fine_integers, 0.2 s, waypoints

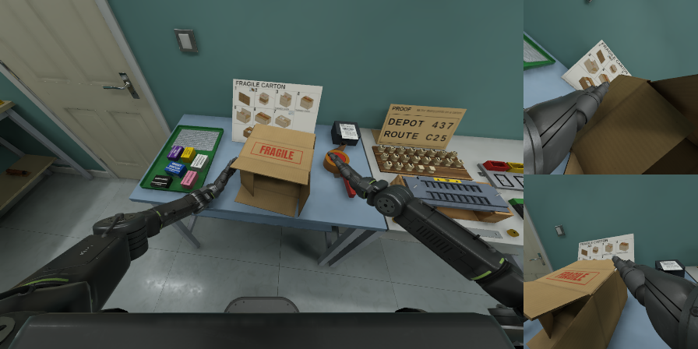R 500 -210 1041, 24 79 -57, 97 -17 16, 24, tips 47 87 62, 22 120 81, 4 129 86, -15 122 82, -34 103 71. L 584 79 940, 9 -100 3, -99 -10 -8, 25, tips 47 -87 63, 22 -120 81, 4 -129 85, -15 -120 84, -34 -104 70. Base. Head 0 52. Camera 129 -1 1530, 61 0 -79, 0 -100 0
50048,-21042,104120,-17949,-16371,-10894,2441,4651,8746,6238,2246,12028,8085,352,12866,8564,-1498,12163,8206,-3356,10316,7126,58379,7905,93971,12146,-12036,13561,2517,4677,-8700,6256,2212,-12030,8094,374,-12924,8532,-1460,-12023,8399,-3362,-10433,7047,0,0,0,-12,9086

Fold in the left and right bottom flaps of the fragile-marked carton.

51154,-18544,100516,-17752,-11983,-13966,2411,4678,8719,6240,2249,12022,8091,354,12874,8555,-1504,12151,8219,-3350,10307,7136,58415,7931,93973,12161,-12027,13570,2504,4648,-8717,6317,2272,-11988,8173,384,-12921,8538,-1495,-12248,8050,-3358,-10421,7082,3,-8,-1,10,9087
